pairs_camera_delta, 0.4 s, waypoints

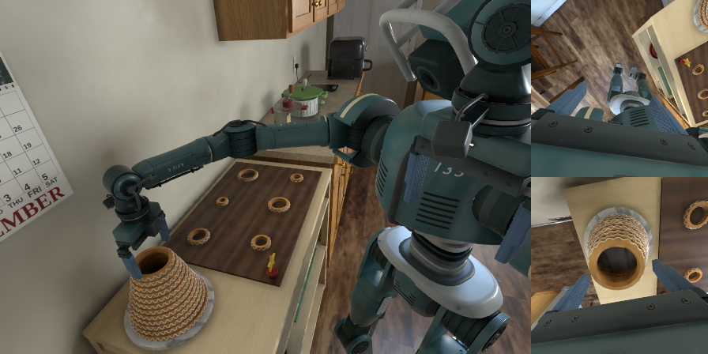R -275 187 707, 8 84 53, 26 -53 81, 110. L 228 49 352, 7 85 53, -43 -45 78, 110. Base. Camera 715, -7 -85 -53

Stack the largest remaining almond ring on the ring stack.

R: position x=+32 y=-57 z=+55 rotation rx=+0.0 ry=+0.5 rz=+0.3 | L: position x=+0 y=+0 z=+0 | base forward=+0 left=+0 turn_left=+0.0
